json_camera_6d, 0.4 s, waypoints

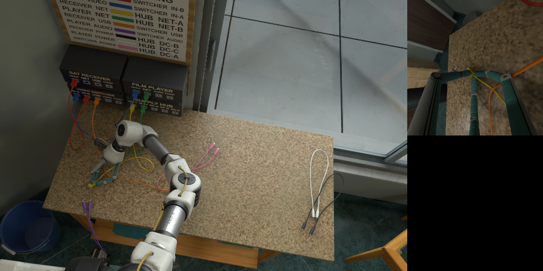R -450 190 1435, -57 71 42, 50 -11 86, 9, tips 0 -18 199, 7 1 199, -7 1 199. Base. Camera 1419, 8 -44 -89
{"arm": {"position": [-0.450, 0.190, 1.435], "rotation": [-0.659, -0.695, 0.287, 0.496, -0.114, 0.861], "gripper": 0.009, "thumb": [0.000, -0.018, 0.199], "index": [0.007, 0.001, 0.199], "middle": [-0.007, 0.001, 0.199]}, "base": [0.000, 0.000, 0.000]}

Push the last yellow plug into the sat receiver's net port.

{"arm": {"position": [-0.440, 0.104, 1.316], "rotation": [-0.299, -0.846, 0.442, 0.707, 0.115, 0.698], "gripper": 0.006, "thumb": [0.000, -0.018, 0.199], "index": [-0.006, 0.000, 0.195], "middle": [0.005, 0.001, 0.194]}, "base": [0.000, 0.000, 0.000]}
